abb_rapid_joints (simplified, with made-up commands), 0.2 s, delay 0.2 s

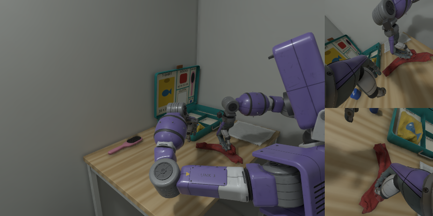R joints 135 25 -93 90 96 -90 65, 511 -33 45, -57 0 -82, 82 0 -57, 0, tips 16 43 123, 21 57 125, 4 54 124, -13 51 122. L joints 110 51 -51 100 92 -71 -11, 583 142 123, 10 -14 -99, -56 81 -17, 39, tips 15 -20 124, 21 -74 125, 4 -74 125, -13 -75 122. Torso joints 248. Base. Camera -159 661 581, 85 -42 -33, -45 -89 -2
T_ROB_R: MoveAbsJ [135.4,24.8,-92.9,90.1,95.7,-89.9,65.4], v10, fine, tool0;
T_ROB_R: g_MoveTo 0.0;
T_ROB_R: Set_thumb [15.7,42.7,122.8];
T_ROB_R: Set_index [20.8,56.5,125.2];
T_ROB_R: Set_middle [3.8,54.1,124.0];
T_ROB_R: Set_ring [-12.8,50.6,121.9];
T_ROB_L: MoveAbsJ [110.1,50.6,-51.0,99.6,91.5,-70.6,-10.9], v10, fine, tool0;
T_ROB_L: g_MoveTo 39.4;
T_ROB_L: Set_thumb [14.6,-19.7,124.0];
T_ROB_L: Set_index [21.1,-74.0,125.3];
T_ROB_L: Set_middle [3.9,-74.1,125.3];
T_ROB_L: Set_ring [-12.5,-74.7,121.7];
Set_torso [248.1];
Set_base [0.0,0.0,0.0];

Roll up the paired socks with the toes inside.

T_ROB_R: MoveAbsJ [133.2,21.1,-92.5,79.4,99.7,-93.3,58.6], v300, fine, tool0;
T_ROB_R: Set_thumb [16.7,50.8,119.4];
T_ROB_R: Set_index [20.3,47.9,122.1];
T_ROB_R: Set_middle [4.7,52.7,123.3];
T_ROB_R: Set_ring [-12.8,50.5,121.9];
T_ROB_L: MoveAbsJ [110.2,50.6,-51.0,99.6,91.5,-70.6,-10.8], v10, fine, tool0;
T_ROB_L: g_MoveTo 39.5;
T_ROB_L: Set_thumb [14.7,-20.1,124.0];
T_ROB_L: Set_index [21.0,-73.3,125.3];
T_ROB_L: Set_middle [4.0,-74.2,125.3];
T_ROB_L: Set_ring [-12.5,-74.8,121.6];
Set_base [0.1,0.0,0.0];
